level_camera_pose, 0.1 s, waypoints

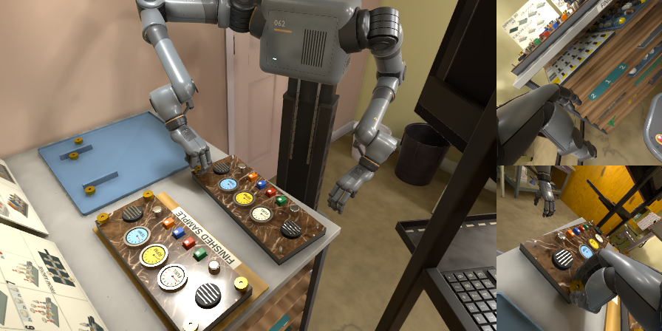R -145 605 796, -2 100 -1, 76 1 -65, 17, tips 17 30 123, 25 66 124, 6 63 123, -14 43 56. L 333 751 816, 0 100 0, 83 0 56, 80, tips 17 2 123, 28 -94 124, 6 -95 125, -17 -96 121. Base. Camera 1533, 1 60 80, 100 -1 0
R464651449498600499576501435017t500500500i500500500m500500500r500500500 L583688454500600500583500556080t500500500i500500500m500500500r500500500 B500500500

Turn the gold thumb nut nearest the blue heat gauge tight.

R464651449499600499576501435005t500499500i500501500m500501500 Lm500501500 B500500501
